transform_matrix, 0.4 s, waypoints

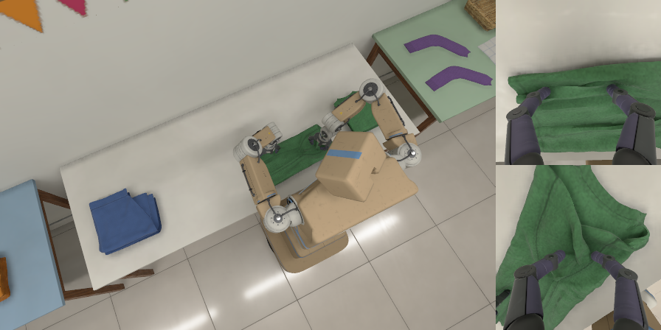R 327 -155 39, 11 0 -99, -82 -57 -9, 41, tips 0 -29 146, 0 28 147. L 401 108 20, 0 0 -100, 0 -100 0, 90, tips 0 54 146, 0 -53 147. Base. Camera -81 423 1512, 30 -12 -94, -43 -90 -2
right matrix: 0.567 -0.817 0.108 0.327 -0.822 -0.570 0.001 -0.155 0.061 -0.089 -0.994 0.039; gripper: 0.041; thumb: 0.000 -0.029 0.146; index: 0.000 0.028 0.147
left matrix: 1.000 0.000 -0.003 0.401 0.000 -1.000 0.003 0.108 -0.003 -0.003 -1.000 0.020; gripper: 0.090; thumb: 0.000 0.054 0.146; index: 0.000 -0.053 0.147
base: 0.000 0.000 0.000

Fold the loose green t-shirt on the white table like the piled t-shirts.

right matrix: 0.404 -0.915 0.005 0.306 -0.915 -0.404 -0.003 -0.157 0.005 -0.004 -1.000 0.058
left matrix: 1.000 0.000 -0.002 0.402 0.000 -1.000 0.001 0.108 -0.002 -0.001 -1.000 0.041
